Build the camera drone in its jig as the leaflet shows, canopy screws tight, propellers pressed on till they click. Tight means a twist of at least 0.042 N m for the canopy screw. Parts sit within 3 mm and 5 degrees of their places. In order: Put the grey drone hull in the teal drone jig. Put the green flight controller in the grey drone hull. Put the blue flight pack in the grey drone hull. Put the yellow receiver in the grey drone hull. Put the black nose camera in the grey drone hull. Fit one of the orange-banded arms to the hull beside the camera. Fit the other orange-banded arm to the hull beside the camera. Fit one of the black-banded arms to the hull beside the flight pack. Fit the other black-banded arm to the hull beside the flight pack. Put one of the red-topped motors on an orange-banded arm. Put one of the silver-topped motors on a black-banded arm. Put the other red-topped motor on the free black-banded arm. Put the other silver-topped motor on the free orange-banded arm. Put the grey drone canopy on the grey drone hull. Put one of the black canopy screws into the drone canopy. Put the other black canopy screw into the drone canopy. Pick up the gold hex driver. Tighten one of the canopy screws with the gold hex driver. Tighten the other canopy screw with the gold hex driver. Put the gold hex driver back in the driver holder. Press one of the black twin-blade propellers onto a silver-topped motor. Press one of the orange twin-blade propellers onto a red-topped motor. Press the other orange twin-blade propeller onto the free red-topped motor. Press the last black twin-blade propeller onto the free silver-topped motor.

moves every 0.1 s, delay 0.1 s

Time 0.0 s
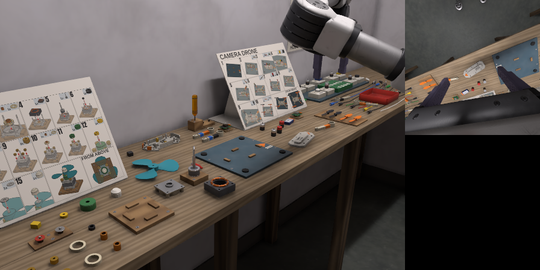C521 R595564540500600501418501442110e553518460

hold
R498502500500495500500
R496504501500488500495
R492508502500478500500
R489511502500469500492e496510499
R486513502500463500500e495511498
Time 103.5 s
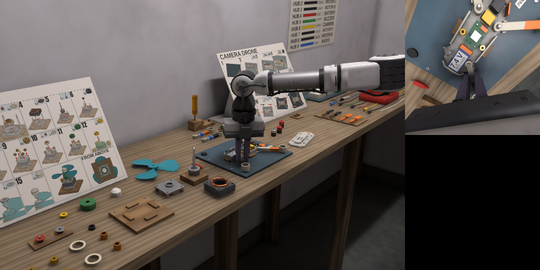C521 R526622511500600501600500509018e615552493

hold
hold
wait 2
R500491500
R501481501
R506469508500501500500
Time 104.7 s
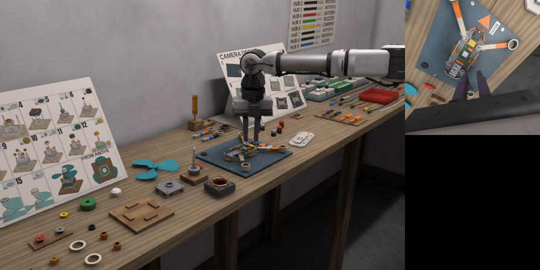C521 R535608522499600500600501503020e619545488

R536501547501508499500
R535500546500508500500
R535500547500508500500
R535501547501508499500
R535501547501508499500
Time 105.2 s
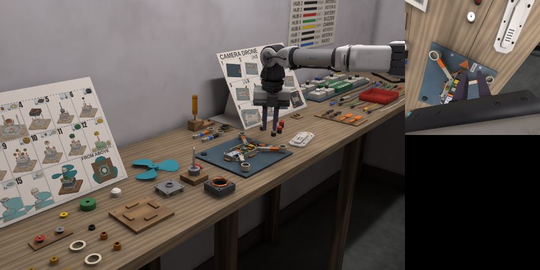C521 R553608546499600500599501488020e622542486

R535500546500508499500
R535500546500508500500
R535500546501508500500
R534500546501508500500
R534500546500508499500e481501522
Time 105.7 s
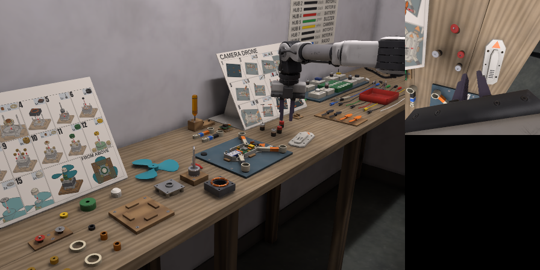C521 R571608570500600500597501474020e617541491

R534500546500508499500e480502524
R535500546500508500500e479501528
R535500546500508500500
R534500546500508500500
R534500546501508500500
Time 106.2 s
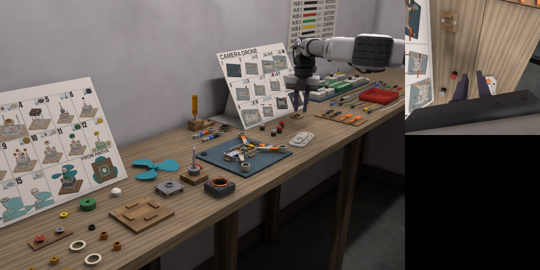C521 R590608594500600500592500460020e606540505

R534500546501508500503
R535500546500508500500
R535500546500508500500
R535500546500508500500
R534500546501508499500
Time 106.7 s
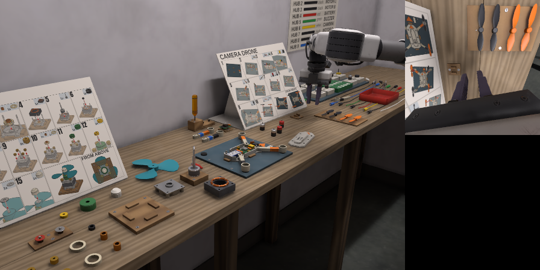C521 R608608618500600500585500448023e596540528

R534500546501508499500
R534500546501508500500
R535500546500508500500
R535500546500508500500
R535500546500508500500
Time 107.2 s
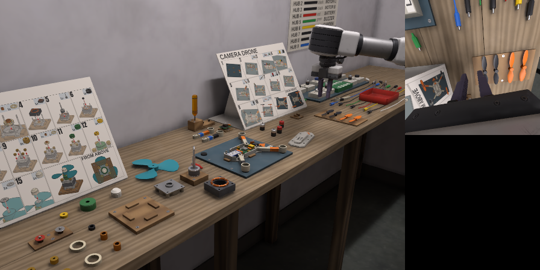C521 R628608644500600500576500435023e593540563

R534500546501508500500
R534500546501508500500e514508554
R534500546501508500500e518506553
R535500546500508500500e522505553
R534501545500508500500
